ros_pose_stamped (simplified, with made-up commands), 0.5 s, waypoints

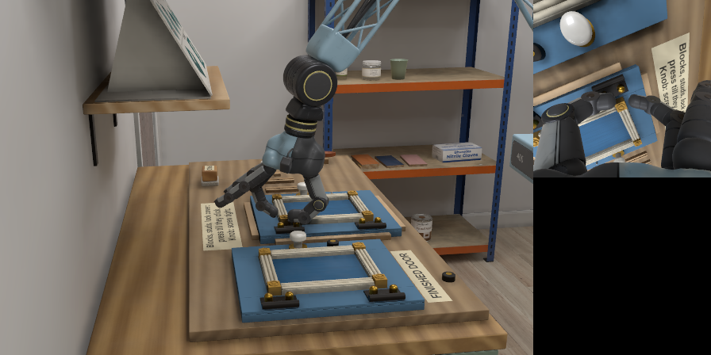R 709 120 59, 19 -4 -98, 94 -28 19, 19, tips 0 -22 157, 30 122 160, 0 20 160, -30 124 158. Base. Camera 743 1292 507, 0 -95 -30, -100 1 -1
pose: {position: {x: 0.7088, y: 0.1198, z: 0.0593}, orientation: {x: 0.799, y: 0.594, z: 0.063, w: 0.074}}
gripper: {position: 0.0189}
thumb: {thumb_x: 0.0000, thumb_y: -0.0220, thumb_z: 0.1567}
index: {index_x: 0.0303, index_y: 0.1218, index_z: 0.1597}
middle: {middle_x: 0.0000, middle_y: 0.0202, middle_z: 0.1601}
ring: {ring_x: -0.0303, ring_y: 0.1238, ring_z: 0.1575}
base: {forward: 0.0000, left: 0.0000, turn_left: 0.000}

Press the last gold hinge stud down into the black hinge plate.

pose: {position: {x: 0.7092, y: 0.1185, z: 0.0370}, orientation: {x: 0.799, y: 0.594, z: 0.061, w: 0.076}}
gripper: {position: 0.0207}
thumb: {thumb_x: 0.0000, thumb_y: -0.0232, thumb_z: 0.1592}
index: {index_x: 0.0303, index_y: 0.1263, index_z: 0.1561}
middle: {middle_x: 0.0000, middle_y: 0.0195, middle_z: 0.1600}
ring: {ring_x: -0.0303, ring_y: 0.1239, ring_z: 0.1576}
